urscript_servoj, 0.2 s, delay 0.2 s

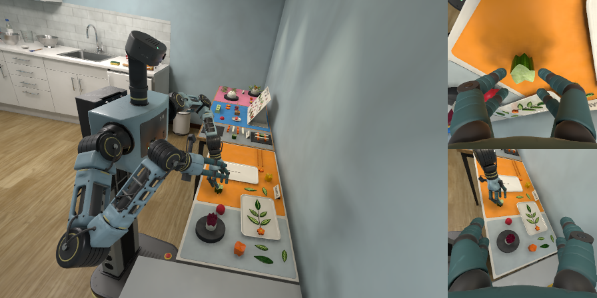R joints 27 50 -2 142 92 -82 62, 371 -107 358, 32 74 -59, 93 -13 34, 112, tips 19 -66 131, 19 66 131, -19 66 131, -19 -66 131. L joints 34 76 -68 135 44 -57 -53, 371 210 58, 34 -20 -92, 50 87 0, 47, tips 19 31 132, 19 -32 131, -19 -31 131, -19 33 132. Torso joints 751. Base. Camera 537 -728 827, -16 85 -51, 95 27 15
servoj([0.4672, 0.8700, -0.0352, 2.4832, 1.6103, -1.4363, 1.0832]) # right
rq_move(0) # right
set_thumb([0.019, -0.066, 0.131]) # right
set_index([0.019, 0.066, 0.131]) # right
set_middle([-0.019, 0.066, 0.131]) # right
set_ring([-0.019, -0.066, 0.131]) # right
servoj([0.5894, 1.3293, -1.1827, 2.3623, 0.7624, -0.9920, -0.9337]) # left
rq_move(148) # left
set_thumb([0.019, 0.031, 0.132]) # left
set_index([0.019, -0.032, 0.131]) # left
set_middle([-0.019, -0.031, 0.131]) # left
set_ring([-0.019, 0.033, 0.132]) # left
set_torso([0.751])
set_base([0.000, 0.000, 0.0000])

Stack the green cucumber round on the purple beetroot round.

servoj([0.5378, 1.2773, -1.2197, 2.2857, 0.6717, -0.9399, -0.9216]) # left
rq_move(192) # left
set_thumb([0.019, 0.022, 0.130]) # left
set_index([0.019, -0.022, 0.131]) # left
set_middle([-0.019, -0.022, 0.131]) # left
set_ring([-0.019, 0.023, 0.131]) # left
set_base([0.000, 0.000, -0.0001])
